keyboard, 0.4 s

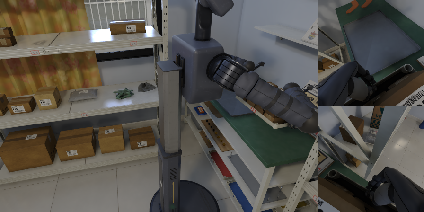R 715 705 932, 16 87 46, 33 39 -86, 0, tips 15 40 124, 21 52 125, 4 53 125, -13 52 121, -28 50 109. L 614 705 1295, 38 87 -31, 16 -39 -91, 0, tips 15 -38 124, 20 -51 125, 4 -51 124, -13 -50 121, -27 -49 109. Base. Camera 940, -2 52 85, 100 4 0

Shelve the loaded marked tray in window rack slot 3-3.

R> r64 L> r65
